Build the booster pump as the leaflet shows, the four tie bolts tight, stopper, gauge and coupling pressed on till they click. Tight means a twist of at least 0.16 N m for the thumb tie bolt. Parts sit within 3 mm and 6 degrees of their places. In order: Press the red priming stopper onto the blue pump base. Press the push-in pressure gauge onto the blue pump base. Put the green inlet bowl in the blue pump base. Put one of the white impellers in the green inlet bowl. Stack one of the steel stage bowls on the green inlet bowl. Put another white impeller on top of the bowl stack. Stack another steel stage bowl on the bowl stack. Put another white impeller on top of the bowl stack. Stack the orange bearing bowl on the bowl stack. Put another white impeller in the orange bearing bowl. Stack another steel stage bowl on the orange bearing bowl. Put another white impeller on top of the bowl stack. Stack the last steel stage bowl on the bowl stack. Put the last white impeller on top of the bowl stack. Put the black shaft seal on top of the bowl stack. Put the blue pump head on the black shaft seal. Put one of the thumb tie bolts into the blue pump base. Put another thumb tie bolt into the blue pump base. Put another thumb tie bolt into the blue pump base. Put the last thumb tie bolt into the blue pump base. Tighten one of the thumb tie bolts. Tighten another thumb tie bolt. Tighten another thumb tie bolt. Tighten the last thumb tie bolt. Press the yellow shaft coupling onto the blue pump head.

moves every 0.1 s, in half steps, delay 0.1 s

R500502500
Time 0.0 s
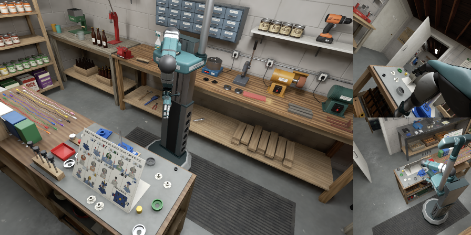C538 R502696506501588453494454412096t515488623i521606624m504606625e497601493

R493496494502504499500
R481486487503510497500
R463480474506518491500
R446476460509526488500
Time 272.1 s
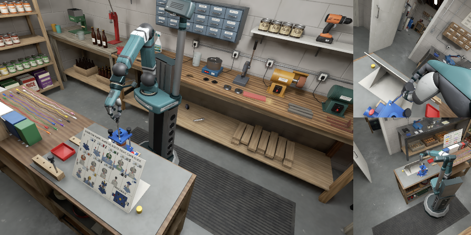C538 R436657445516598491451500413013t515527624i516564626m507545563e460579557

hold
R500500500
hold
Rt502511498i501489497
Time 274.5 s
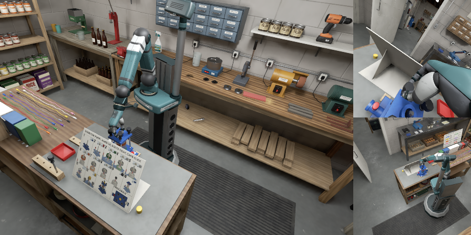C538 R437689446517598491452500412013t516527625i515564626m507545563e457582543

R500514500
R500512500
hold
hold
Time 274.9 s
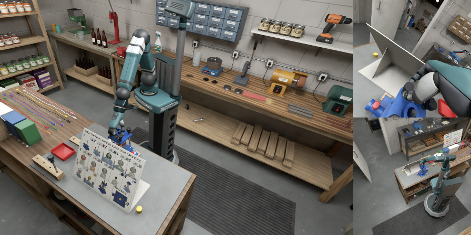C538 R437692445516598491452500413013t516527625i515564626m507545563e456583541

Rt500508498i501492498
Rt500503499i500497499
Rt500499500i500501500
Rt500497500i500503500
Rt500495500i500505500
Rt500492500i500510500m500499505
Rt499495500i500508500m500499506
Rt499498500i500504500m500500506
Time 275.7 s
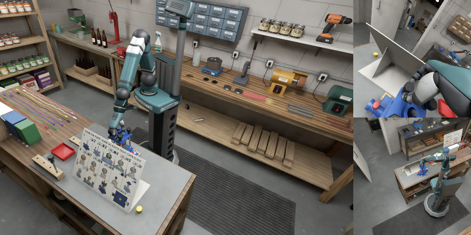C538 R437692445516598491452500413022t516521625i515571626m507544564e456583540

Rm500500506
Rt500501500m499500505
R500500500m499500504
R500488500m500500502
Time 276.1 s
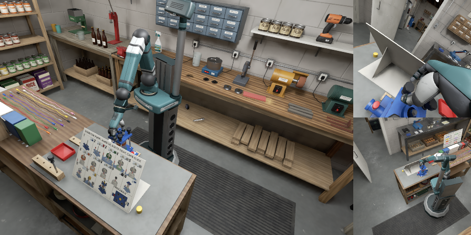C538 R437692445516598491452500413026t515519625i515575626m506544572e456583540

R500476500
R500472502
R500474502
R500486500
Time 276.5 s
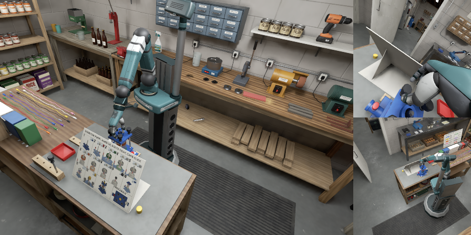C538 R437688446516598491452500413025t515519625i515575626m506544574e457582543

hold
hold
hold
hold
R496478499
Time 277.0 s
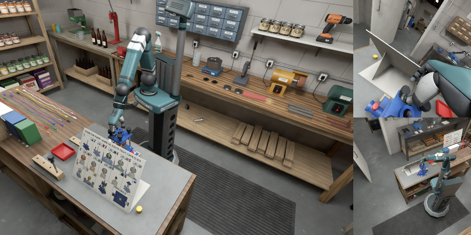C538 R437686446516598491452500413025t515519625i515575626m506544574e457582545

R489454495
R460448486500506500500
R430456476500514500500
R407472467500516500500
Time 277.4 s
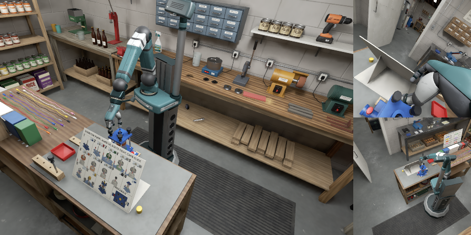C538 R432677443516598490449500414025t515519625i515575626m506544574e457581547

R396482464500518500500
R392490463500518500500
R391496465500516502500
R391508465500514502500
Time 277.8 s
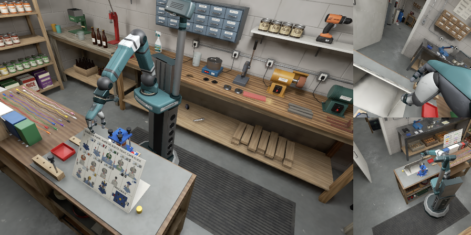C538 R411673435515598489438501421025t515519625i515575626m506544574e451584540

R391518465500514502500
R393530465498514500500
R395538466498514501500
R399548467498512501500
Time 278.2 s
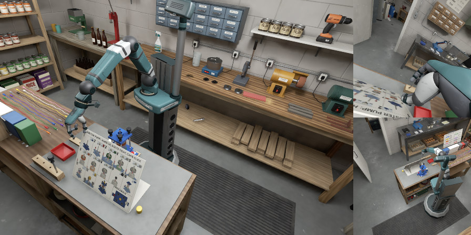C538 R389676427514598488430501428025t515519625i515575626m506544574e441591529

R402554470500510502500
R404560470500510502500
R407564469498510501500
R411564470498510501500
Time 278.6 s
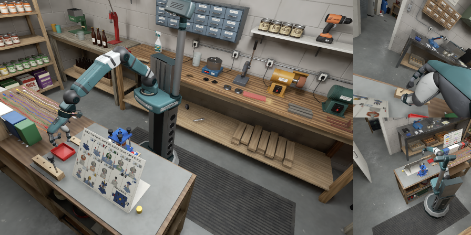C538 R369687420513598487425501434025t515519625i515575626m506544574e429603518

R418560473500508502500
R441552481
R466544489
R484526496498502501500
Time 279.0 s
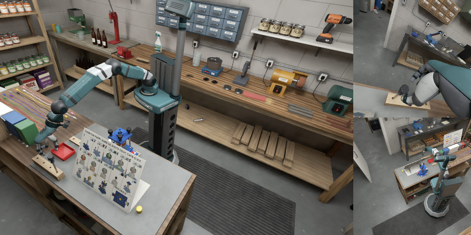C538 R354699415512598486423501437025t515519625i515575626m506544574e419619510

hold
hold
hold
R500516498
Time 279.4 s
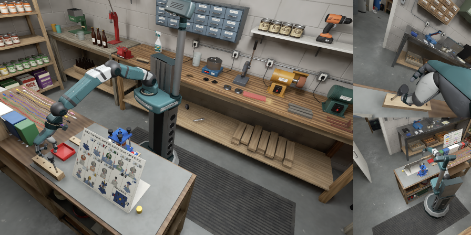C538 R353701414511598485422500437025t515519625i515575626m506544574e418622509

R503528497
R503532495
R503528495500498500500
R503518497
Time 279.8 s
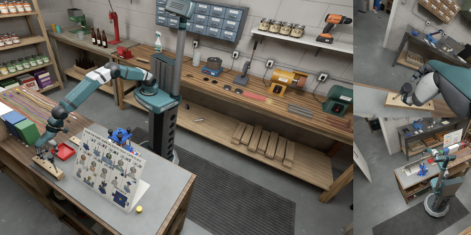C538 R353705413512598485422500437025t515519625i515575626m506544574e418624508

R502508500500500500500
hold
hold
Rt500505500i500494500
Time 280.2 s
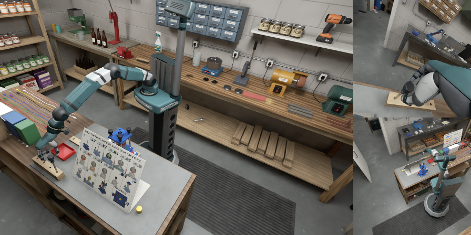C538 R354707413512598485422500437025t515519625i515575626m506544574e417625508

hold
Rt500505500i500494500
Rt500505500i500494500
Rt500505500i500494500
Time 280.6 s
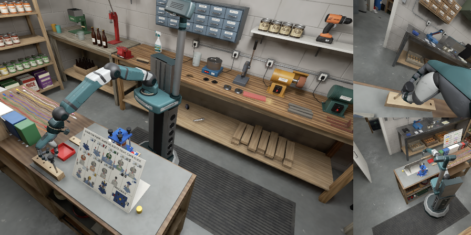C538 R354707413512598485422500437017t515524625i515569626m507544574e417625508

Rt500505500i500493500
Rt500502499i500496499
Rt500506498i501493497m500500499
Rt501510497i502490496m500500497
Rt501512497i502490497
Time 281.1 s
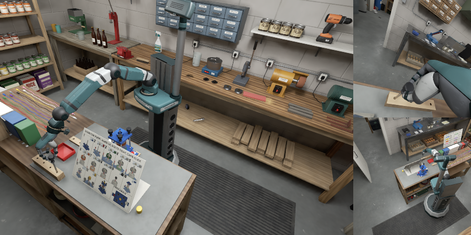C538 R354707413512598486422500437014t515526624i515565626m507544574e417625508

R500498500m500500497
R500478500m500500497
R500454500m500500497
R500436502
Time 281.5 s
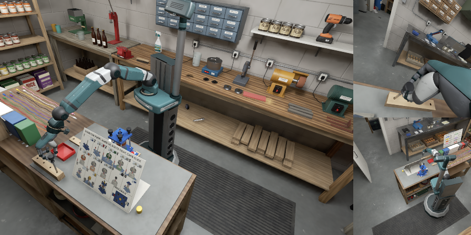C538 R354705413512598486422500437012t515527624i516564625m507544570e418624508

R500428506t501510498m500500497
R506434526
R512444550500504500500
R520456577500506500500m500500497
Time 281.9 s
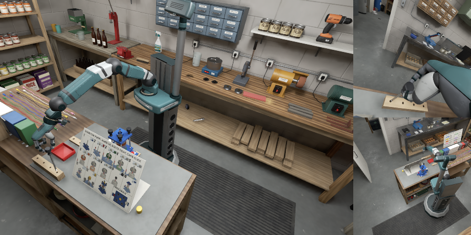C538 R354691415511598486422500437012t516527624i516565625m507544566e420617512

R526466595502506499500
R528472604502506499500
R529474606502508499500m500501499
R532474605502508499500
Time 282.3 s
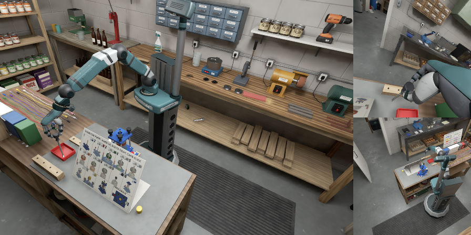C538 R359683434511598485419499441012t516527624i516565625m507544564e427600525

R535474601502506499500
R544472595502504500500
R556470590
R571468577502500499500
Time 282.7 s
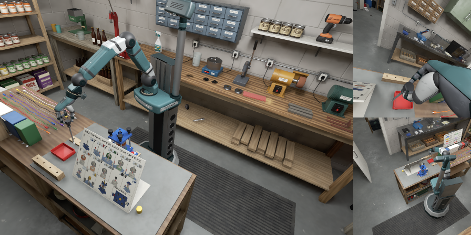C538 R367677455510598484417499445013t516527624i516565625m507545563e437587540

R584468562502496499500
R594468544502490499500
R600468529502486499500
R606470514502482499500
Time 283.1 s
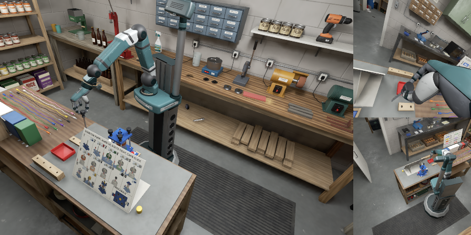C538 R384669469510598485418499442013t516527624i516565625m507545563e452580556

R609474502502480499500
R613474495502476499500
R613474493502476499500
R612474491502474499500
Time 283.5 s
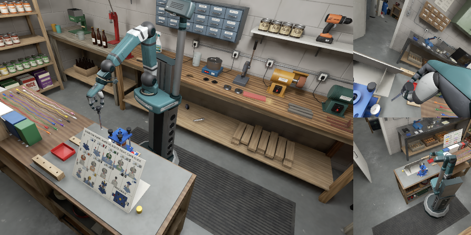C538 R405663472511599487427500431013t516527624i516565625m507545563e463578568

R603476491500476498500
R582486492500480498500
R557500494500486498500
R532504494
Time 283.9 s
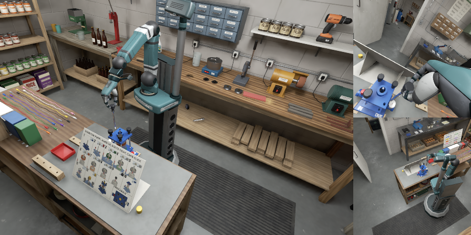C538 R425658471513599490439500421013t516527624i516565625m507545563e467578577

hold
hold
hold
hold
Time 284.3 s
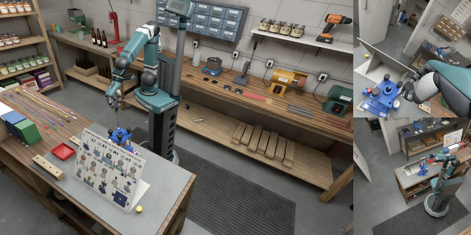C538 R429659471514599491442501419013t516527624i516565625m507545563e467579578

hold
R502502500502498500500
R506506500504496499500
R506510500506494500500
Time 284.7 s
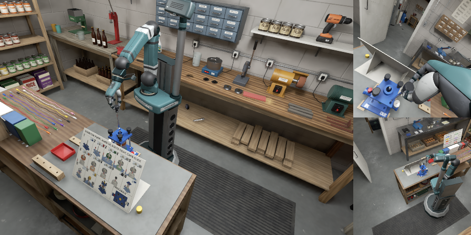C538 R429659471514599492443501418013t516527624i516565625m507545563e467579578

R504512501
R502512500
R500512500
R500512500
